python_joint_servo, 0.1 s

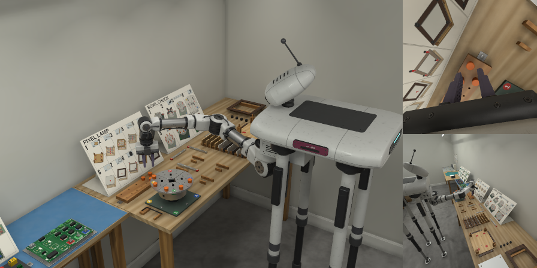R joints 23 101 -88 73 -80 96 98, 832 148 944, -1 0 -100, -74 -68 1, 30. Torso joints 581. Base. Camera -488 1559 2063, 51 -73 -45, -82 -57 -2
arm.servo_j([0.402, 1.757, -1.533, 1.274, -1.400, 1.668, 1.709])
arm.gripper.move(0.030)
torso.move(0.581)
base.move(0.000, 0.000, 0.000)

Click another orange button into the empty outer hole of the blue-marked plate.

arm.servo_j([0.409, 1.738, -1.551, 1.294, -1.420, 1.645, 1.718])
